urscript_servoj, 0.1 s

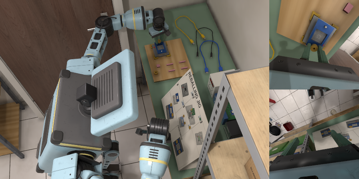R joints 146 37 -90 113 -63 97 -103, 409 -140 1098, 0 0 -100, 0 100 0, 110. L joints 120 82 -91 79 91 -90 111, 446 624 919, 0 -1 -100, -91 -41 0, 24. Torso joints 391. Base. Camera 397 -621 2363, -6 53 -85, 100 -2 -9
servoj([2.5500, 0.6518, -1.5670, 1.9713, -1.0926, 1.6908, -1.7917]) # right
rq_move(0) # right
servoj([2.0895, 1.4378, -1.5906, 1.3784, 1.5809, -1.5788, 1.9332]) # left
rq_move(199) # left
set_torso([0.391])
set_base([0.000, 0.000, 0.0000])

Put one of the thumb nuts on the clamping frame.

servoj([2.5498, 0.6506, -1.5672, 1.9703, -1.0927, 1.6908, -1.7916]) # right
servoj([2.0590, 1.4415, -1.5553, 1.3839, 1.5703, -1.5754, 1.4124]) # left
rq_move(211) # left
